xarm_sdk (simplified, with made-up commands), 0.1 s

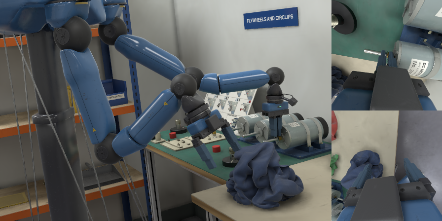R 506 -306 189, 43 -9 -90, -65 -72 -24, 94. L 678 253 101, -5 -4 -100, 82 57 -6, 10. Camera 595 -1547 562, -19 97 -18, 98 17 -11
right.set_servo_cartesian([506.4, -306.0, 189.2, -165.2, -21.7, -47.7])
right.set_gripper_position(850)
left.set_servo_cartesian([678.2, 253.5, 101.0, -176.7, 0.2, 124.9])
left.set_gripper_position(88)

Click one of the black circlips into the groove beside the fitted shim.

right.set_servo_cartesian([506.1, -306.1, 189.4, -165.2, -21.7, -47.7])
left.set_servo_cartesian([678.2, 253.5, 101.7, -176.8, 0.1, 124.9])
left.set_gripper_position(115)
